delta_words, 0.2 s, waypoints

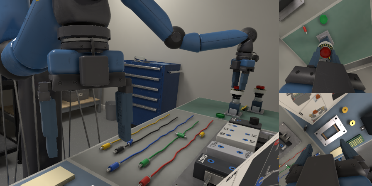R -61 130 275, 10 99 -10, -88 4 -48, 94. L 466 136 930, -1 100 0, -30 0 95, 36. Base. Camera 273, 1 21 98, 100 -7 0

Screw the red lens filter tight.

R right 0 L up 2 ccw 1 open 10 B500500500
